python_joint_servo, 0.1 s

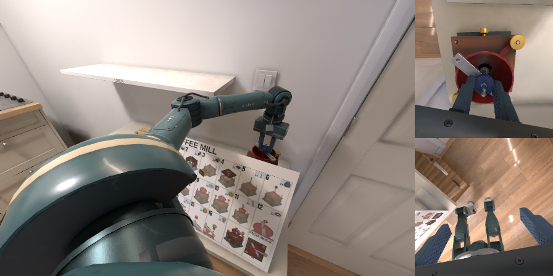R joints 136 36 -105 99 -51 98 -119, 390 -143 418, 0 0 -100, 0 -100 0, 110. L joints 82 52 -78 78 -96 95 -137, 534 352 181, 1 -1 -100, -31 95 -1, 29. Torso joints 410. Base. Head 57 34. Camera 76 74 557, 45 69 -56, 84 -54 0
right.servo_j([2.380, 0.623, -1.827, 1.729, -0.898, 1.710, -2.073])
right.gripper.move(0.110)
left.servo_j([1.439, 0.911, -1.355, 1.361, -1.670, 1.654, -2.394])
left.gripper.move(0.029)
torso.move(0.410)
base.move(0.000, 0.000, 0.000)
head.move(0.998, 0.599)

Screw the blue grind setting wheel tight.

right.servo_j([2.381, 0.624, -1.826, 1.730, -0.897, 1.711, -2.073])
left.servo_j([1.444, 0.912, -1.355, 1.363, -1.666, 1.665, -2.394])
left.gripper.move(0.000)
